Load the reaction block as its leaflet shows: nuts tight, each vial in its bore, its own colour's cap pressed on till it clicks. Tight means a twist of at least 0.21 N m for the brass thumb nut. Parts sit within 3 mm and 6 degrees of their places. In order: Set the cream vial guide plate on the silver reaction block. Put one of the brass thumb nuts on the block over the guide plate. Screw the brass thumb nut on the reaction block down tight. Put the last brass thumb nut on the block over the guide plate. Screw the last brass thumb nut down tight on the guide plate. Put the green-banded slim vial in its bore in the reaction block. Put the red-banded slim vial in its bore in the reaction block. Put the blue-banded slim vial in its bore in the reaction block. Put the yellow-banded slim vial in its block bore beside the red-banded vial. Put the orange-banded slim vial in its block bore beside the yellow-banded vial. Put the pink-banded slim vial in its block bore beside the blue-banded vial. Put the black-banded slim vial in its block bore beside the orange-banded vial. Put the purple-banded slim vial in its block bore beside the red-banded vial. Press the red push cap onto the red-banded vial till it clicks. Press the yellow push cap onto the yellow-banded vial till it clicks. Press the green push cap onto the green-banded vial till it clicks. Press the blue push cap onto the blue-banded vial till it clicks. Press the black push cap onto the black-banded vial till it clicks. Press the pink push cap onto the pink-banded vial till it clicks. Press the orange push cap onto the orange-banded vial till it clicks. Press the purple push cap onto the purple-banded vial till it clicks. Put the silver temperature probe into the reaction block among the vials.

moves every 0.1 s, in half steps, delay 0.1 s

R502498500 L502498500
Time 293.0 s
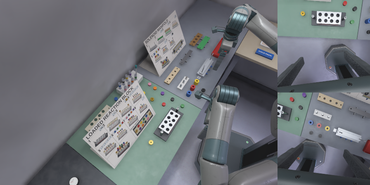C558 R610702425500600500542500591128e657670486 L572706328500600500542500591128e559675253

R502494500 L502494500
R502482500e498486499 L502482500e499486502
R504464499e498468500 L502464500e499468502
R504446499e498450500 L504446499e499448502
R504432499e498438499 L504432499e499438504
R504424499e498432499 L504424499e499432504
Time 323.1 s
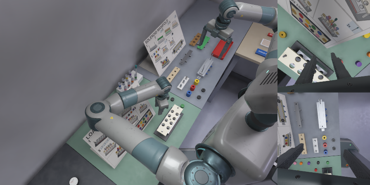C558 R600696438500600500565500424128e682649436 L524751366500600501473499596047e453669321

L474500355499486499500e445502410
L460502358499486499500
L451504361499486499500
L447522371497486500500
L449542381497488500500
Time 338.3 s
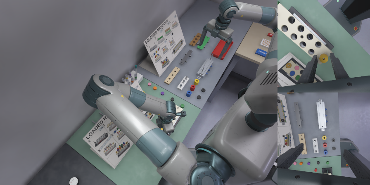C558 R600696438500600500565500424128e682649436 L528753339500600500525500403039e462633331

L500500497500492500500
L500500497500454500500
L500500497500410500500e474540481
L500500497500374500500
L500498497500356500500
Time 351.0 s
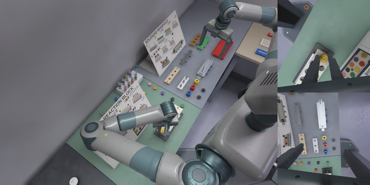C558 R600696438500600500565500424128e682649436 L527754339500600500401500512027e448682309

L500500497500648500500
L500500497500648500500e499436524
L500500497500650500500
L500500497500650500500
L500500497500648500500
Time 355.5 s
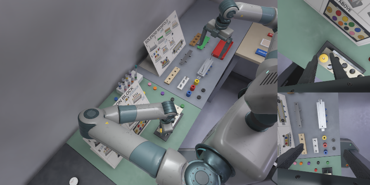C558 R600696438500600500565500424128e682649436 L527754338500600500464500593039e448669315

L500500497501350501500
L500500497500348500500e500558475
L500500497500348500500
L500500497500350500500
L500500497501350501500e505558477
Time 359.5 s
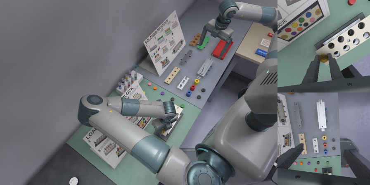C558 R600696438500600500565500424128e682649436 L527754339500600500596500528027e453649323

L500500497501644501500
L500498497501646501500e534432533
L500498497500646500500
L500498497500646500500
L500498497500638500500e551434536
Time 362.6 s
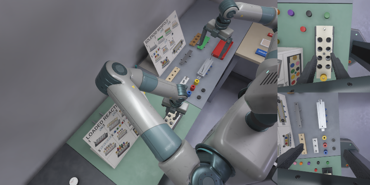C558 R600696438500600500565500424128e682649436 L543744360502600505592500462043e474628341

L539498552507448498500e536516532
L539498552506448500500e542516535
L538498550506446500500e539510532
L535498550506446500500
L532498550506446500500
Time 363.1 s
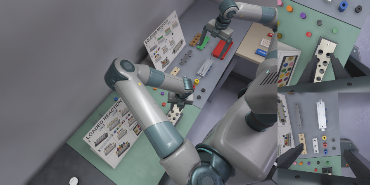C558 R600696438500600500565500424128e682649436 L550744371500600509600500497040e481631347

L526498548506446500504
L522498544506446500500
L518498542506446500500
L512498539506448500497
L506498540504448501500
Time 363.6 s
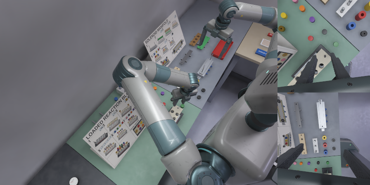C558 R600696438500600500565500424128e682649436 L555744380496599511595500533041e487634352

L501498537506448503500
L498498534506446503500
L492498531506446503500e521504512
L488498530506446503500e520504511
L482498527504446501504e513502507
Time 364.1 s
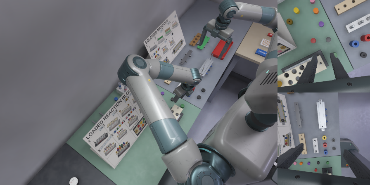C558 R600696438500600500565500424128e682649436 L554744387490599511577500564041e491635354

L476498524503446503500
L471498524503446503497
L466498520504446504500
L462498519504446504500
L458498515503448506500
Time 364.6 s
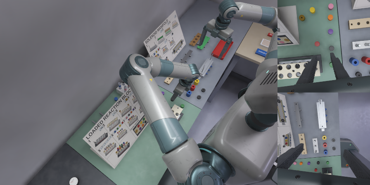C558 R600696438500600500565500424128e682649436 L548744392485598509549500587042e492635355

L452498515501448504500
L448498511501448504500
L442498511501446504504
L438498507501446504500
L436498505501446504497
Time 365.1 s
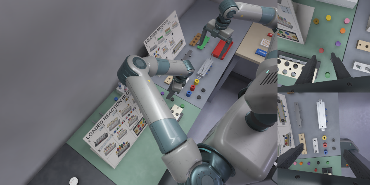C558 R600696438500600500565500424128e682649436 L538744395480598503515500599046e489636353

L435498504501446504500
L434496505500446506500
L434496505500446506500
L435496504500446506500e486502492
L434498502500446506500e484500490
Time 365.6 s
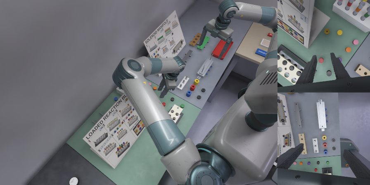C558 R600696438500600500565500424128e682649436 L526744396477597495479500598044e485636351

L434498502499446504504
L435498504499448504500
L435498504499448504500
L435498504499448504500
L435498504499446504500
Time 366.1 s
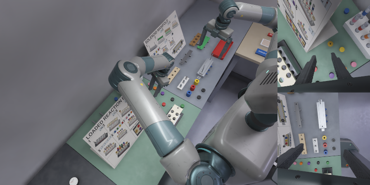C558 R600696438500600500565500424128e682649436 L513743398478596486446500584048e481637349

L438500504499446504500
L438504504497446503500
L448530502497454503503
L462568502499468501500
L479598499499482501495
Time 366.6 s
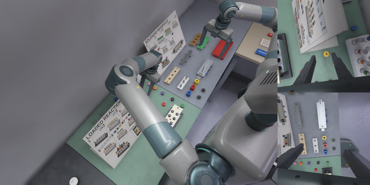C558 R600696438500600500565500424128e682649436 L502747399482596477421500562051e478643348

L491608497
L497590497
L499556496
L500526497
hold
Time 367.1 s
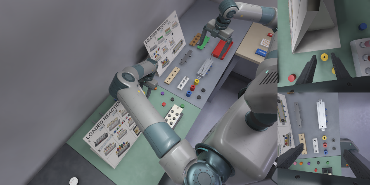C558 R600696438500600500565500424128e682649436 L501763399483595476419500559046e480654349

hold
hold
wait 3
L500516497
L500534497501500501500
L500550497
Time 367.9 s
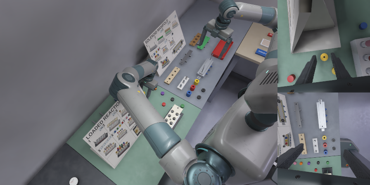C558 R600696438500600500565500424128e682649436 L500764399483596476419500559046e480656350

L500550497e504554499
L500534497e501550499
hold
L500506497
hold
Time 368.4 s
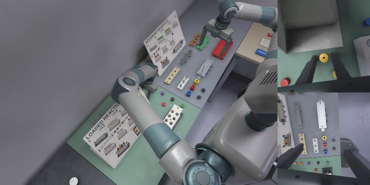C558 R600696438500600500565500424128e682650436 L500772399482596476419500559046e480663349

hold
hold
L500498497501500499460
L500498497500500500460
L500498497500500500460
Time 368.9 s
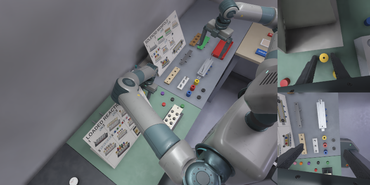C558 R600696438500600500565500424128e682650436 L501772399482596477419500559027e480663349

L500498497500500500490
L504496496500498500490
L531484488500488500490
L563470478500476500500
L600454466500464500500
L624444459500456500500
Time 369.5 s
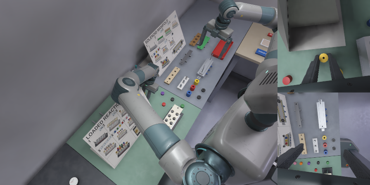C558 R600696438500600500565500424128e682650436 L506770398484596476415499553027e481661350

L637438454500450500500
L641436453499448499500
L641436450499446499500
L639436448499446499500e534460519
Re497494500 L634434443499446499500
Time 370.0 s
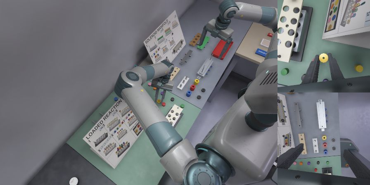C558 R600696438500600500565500424128e682650436 L532759389493596472403499523027e486654353

L625436437499446499500
L605440432499450499500
L580448432499456499500
L549464447499470499500
L524478467
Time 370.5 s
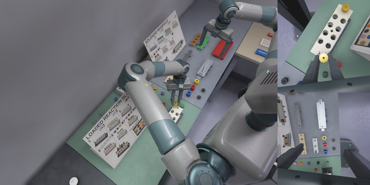C558 R600696438500600500565500424128e682649436 L553747378502596471401499490027e488645354

hold
hold
hold
hold
L501508501
L501518504503500500500
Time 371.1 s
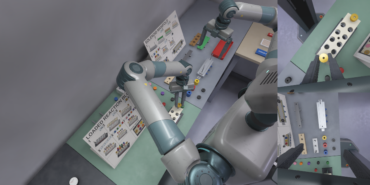C558 R600696438500600500565500424128e682649436 L555746375504596471401500485027e488644354

L501524504
L501524501
L501520499
L501520499
L500520497
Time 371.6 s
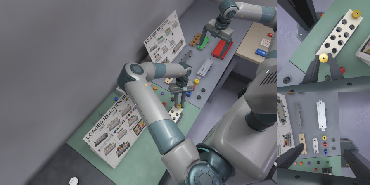C558 R600696438500600500565500424128e682649436 L556750376504596472401500485027e489647355

L500520497
hold
L501508499
hold
hold
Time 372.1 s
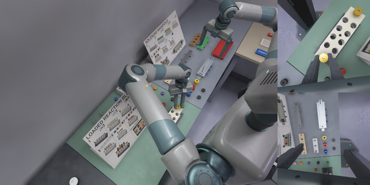C558 R600696438500600500565500424128e682649436 L555753376504596471401499485027e489649355

L501500499501514499500
L501500499500528500500
L501500499500542500500
L501500499500546500500
L503500497501548499500
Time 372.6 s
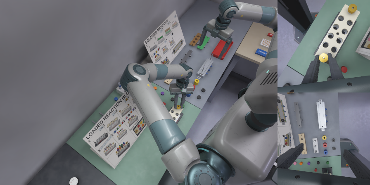C558 R600696438500600500565500424128e682649436 L555753376499596471400499502027e492649356

L503500497501550499500
L503500497501550499500
L503500497501550499500
L503500497501550499500e513518507
L503500497500550500500e507528504
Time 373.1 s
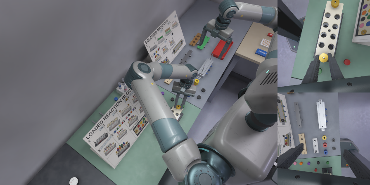C558 R600696438500600500565500424128e682649436 L555753376489596473406499534027e496649358

L503500497500548500500
L501500496499548499500
L501498496499548499500
L501498496499550499500e507522504
L501498496500550500500e500534500
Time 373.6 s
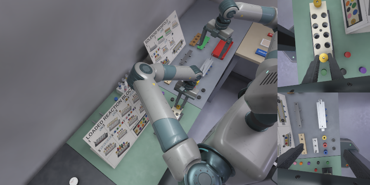C558 R600696438500600500565500424128e682649436 L555753376481596478422499562027e498652359

L501498496500548500500
L501498496500534497500
L501498496499520499519
hold
hold
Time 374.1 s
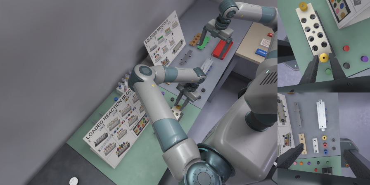C558 R600696438500600500565500424128e682649436 L555753376477596482437500578046e498656360

hold
hold
hold
L500500497508498491500
L501500499515494481500
L500500497521492476500
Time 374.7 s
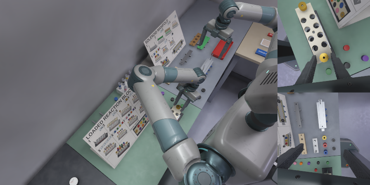C558 R600696438500600500565500424128e682649436 L556753376480597484437500578046e496656358

L499498499524492473500
L500498497524492473500
L501496499524492473500
L503496497517494480500
hold
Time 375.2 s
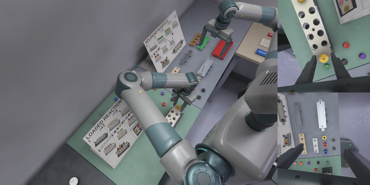C558 R600696438500600500565500424128e682649436 L555753376498600499433499574046e482657351

hold
L500500497501498499460
L500500497501500499460
L500500497500500500465
hold
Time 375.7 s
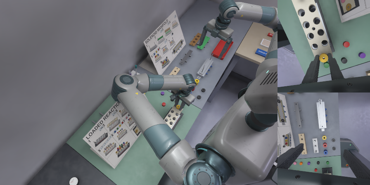C558 R600696438500600500565500424128e682649436 L555753377500600500432500574027e480658350

L499500496500506500500
L499500496500542500500
L499500496500584500500
L499500496500618500500e510478507
L500500497500634500500
L500500497501640501500
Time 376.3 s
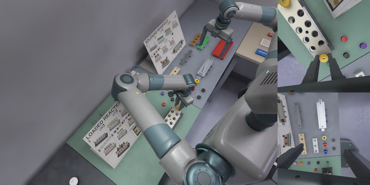C558 R600696438500600500565500424128e682649436 L556753376500600500468500595027e481655350

L499500499501642501500
L499500499501644501500
L499500499501644501500
L499500499501644501500e513478507
L499500499501644501500
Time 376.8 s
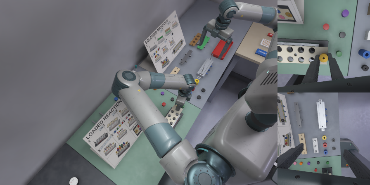C558 R600696438500600500565500424128e682649436 L555753376500600500559500581027e482651351

L499500499501644501500
L500500500501644501500
L500500500501644501500
L500498500501644501500e511482505
L500498500501642501500
